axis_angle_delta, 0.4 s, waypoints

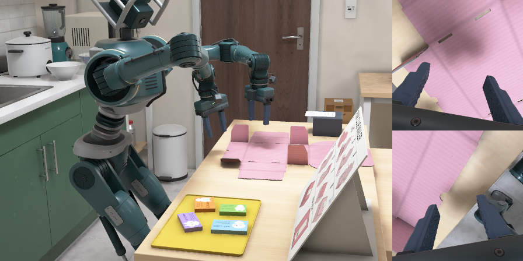R 356 -39 87, 18 7 -98, -68 -71 -17, 50. L 491 74 105, 0 0 -100, 72 -69 0, 71. Base. Camera 700 -1853 609, -22 94 -27, 98 22 -2

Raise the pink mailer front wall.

right position: -2.2 7.7 -2.7; rotation: 0.29 -0.08 -0.95 29.0
left position: 5.4 -1.1 -2.4; rotation: 0.00 -0.01 1.00 27.9; gripper: 8.6
base: 0.0 0.0 0.0
